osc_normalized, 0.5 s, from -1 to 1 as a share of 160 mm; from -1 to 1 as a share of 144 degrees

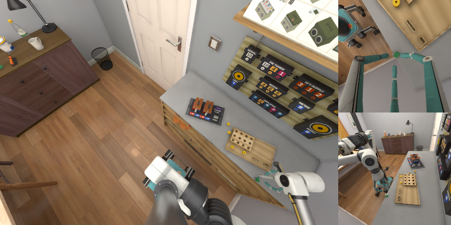R 393 -456 100, 0 1 -100, 44 -90 -1, 39, tips 0 -26 200, 22 13 199, -23 13 199. Base. Camera 47 26 1043, 31 26 -91, 63 -77 -1

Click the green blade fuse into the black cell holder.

[-0.004, -0.002, -0.283, 0.000, -0.002, -0.003, 0.55, 0.000, 0.000, 0.000, 0.000, 0.000, 0.000, 0.000, 0.000, 0.000, 0.000, 0.000, 0.000]
